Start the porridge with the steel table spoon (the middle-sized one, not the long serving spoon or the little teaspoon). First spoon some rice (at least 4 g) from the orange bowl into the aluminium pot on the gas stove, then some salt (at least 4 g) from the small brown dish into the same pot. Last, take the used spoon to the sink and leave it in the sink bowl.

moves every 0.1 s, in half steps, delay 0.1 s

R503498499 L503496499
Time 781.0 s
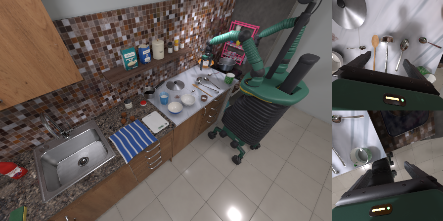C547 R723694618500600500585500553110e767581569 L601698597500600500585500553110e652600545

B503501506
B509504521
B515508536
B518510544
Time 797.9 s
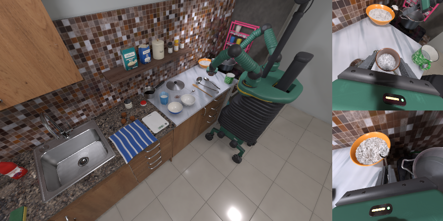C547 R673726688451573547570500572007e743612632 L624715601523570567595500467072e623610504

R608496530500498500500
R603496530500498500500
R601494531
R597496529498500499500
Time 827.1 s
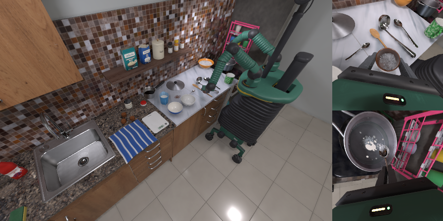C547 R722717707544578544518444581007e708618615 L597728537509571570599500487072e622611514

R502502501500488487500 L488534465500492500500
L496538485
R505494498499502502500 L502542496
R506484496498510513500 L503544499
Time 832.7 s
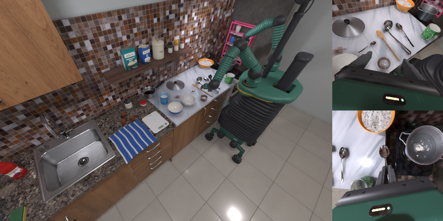C547 R694700659477596516557500582007e740587593 L595710523505571570600500492104e629602506

L492502489 B497539500
R489492486503500499500 B497548500
B497554500
B496559500
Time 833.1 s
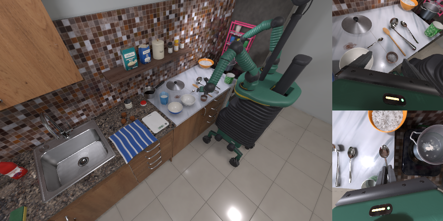C547 R678700643477596516557500582007e723586577 L578710507506571570600500492104e612602490

B495562500
B496563500
B496562500
B496558500
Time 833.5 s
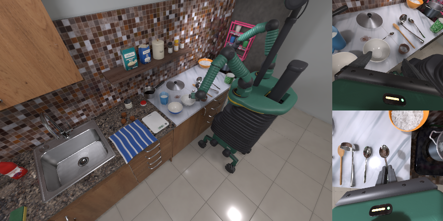C547 R660700626477596516557499582007e708586563 L561710490506571570600500492104e598602476

B497553500
B497546500
B497537500
B498526500
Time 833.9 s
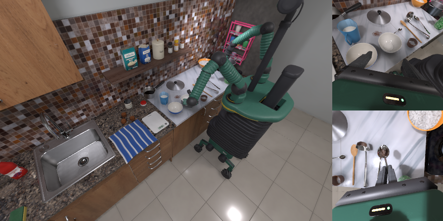C547 R643700609478596517557499582007e691587546 L544711474506571571600499492104e581602459

B499515500
R510500507
L510494507499500502500 B500503500
L507494503 B500506500
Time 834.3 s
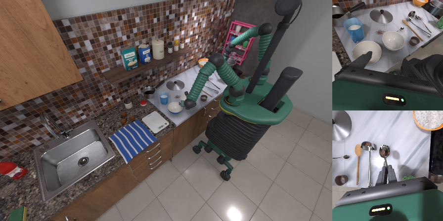C547 R639700606477596517557499582007e686587541 L540710470506571571600500492104e576601454

B500510500
B500514500
B500518500
B501521500
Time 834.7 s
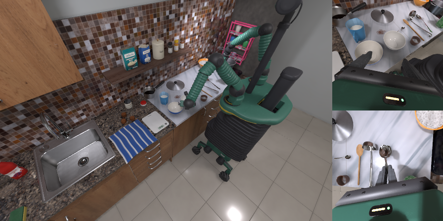C547 R635700602477596516557500582007e681586537 L536710467505571570600500492104e571602450

B501524500
B500527500
B500530500
B500533500
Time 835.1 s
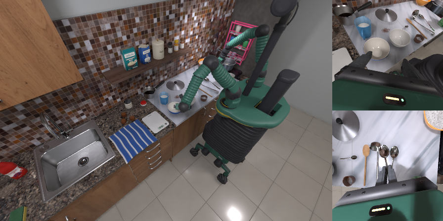C547 R627700596477596516557500582007e674587531 L528710460506571570600500492104e564602444

B500537500
B500541500
B500544500
L497500496 B500547501
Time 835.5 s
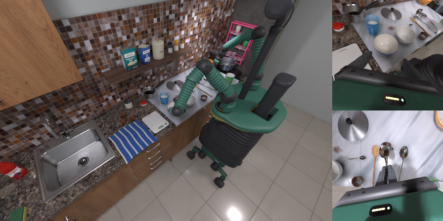C547 R614700585477596516557500582007e662586521 L515710449505571570600500492104e552602434

B500549501
B500552500
B500554500
B500557500
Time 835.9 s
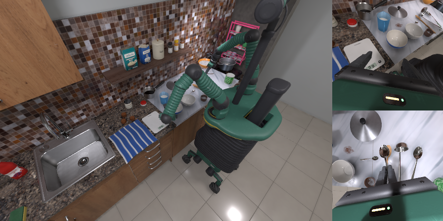C547 R597700570477596516557500582007e645586506 L498710434505571570600500492104e535602419

B500559501
B500561501
B500563500
B501566500
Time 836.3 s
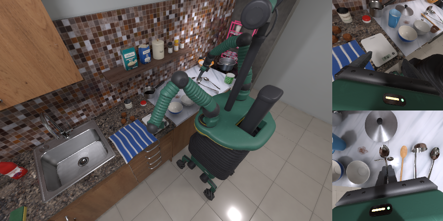C547 R576700553477596516556500583007e625586489 L477710416505571570600500492104e515602402

B501567501
B500568501
B500570500
B500571500
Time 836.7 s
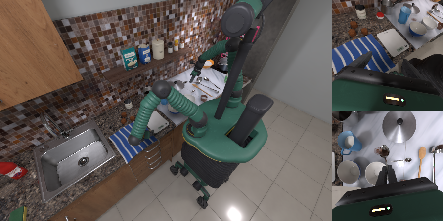C547 R553700533477596516556500583007e602587470 L454710397505571570600500493104e492602383

B500572501
B500573501
B500573500
B500573500
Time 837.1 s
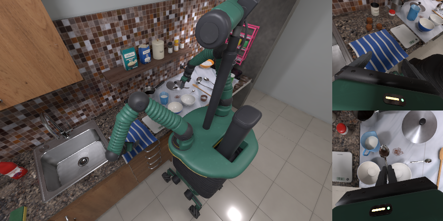C547 R528700512477596516556500583007e577586449 L429710375505571570600500493104e468602361

B500574501
B500575501
B501575500
B501574500
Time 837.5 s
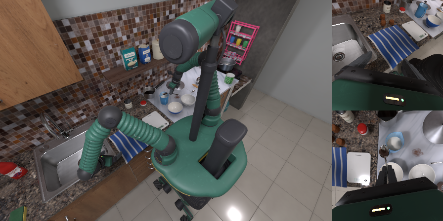C547 R499700487477596516556500583007e546586422 L401710350505571570600500493104e436602334

B500573501
B500573501
B500572500
B500571500
